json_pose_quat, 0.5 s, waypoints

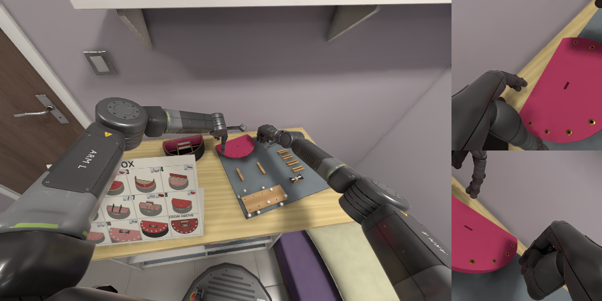R 725 -58 66, 35 24 -91, 74 52 42, 0, tips 21 44 81, 17 48 125, 6 44 75, -10 40 66, -22 39 60. L 663 121 66, 0 0 -100, -99 -11 0, 96, tips 15 12 123, 23 -106 124, 6 -106 125, -10 -40 66, -21 -39 60. Base. Head 9 42. Camera 100 13 596, 69 12 -71, 16 -99 -1
{"right": {"position": [0.725, -0.058, 0.066], "rotation": [0.104, 0.451, 0.866, 0.191], "gripper": 0.000, "thumb": [0.021, 0.044, 0.081], "index": [0.017, 0.048, 0.125], "middle": [0.006, 0.044, 0.075], "ring": [-0.010, 0.040, 0.066], "little": [-0.022, 0.039, 0.060]}, "left": {"position": [0.663, 0.121, 0.066], "rotation": [0.002, 0.744, -0.668, 0.001], "gripper": 0.096, "thumb": [0.015, 0.012, 0.123], "index": [0.023, -0.106, 0.124], "middle": [0.006, -0.106, 0.125], "ring": [-0.010, -0.040, 0.066], "little": [-0.021, -0.039, 0.060]}, "base": [0.000, 0.000, 0.000], "head": [0.162, 0.741]}

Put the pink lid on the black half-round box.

{"right": {"position": [0.724, -0.058, 0.039], "rotation": [0.104, 0.451, 0.866, 0.190], "thumb": [0.022, 0.045, 0.081], "index": [0.017, 0.047, 0.125]}, "left": {"position": [0.661, 0.121, 0.039], "rotation": [0.002, 0.743, -0.669, 0.001], "middle": [0.005, -0.106, 0.125]}, "head": [0.160, 0.740]}
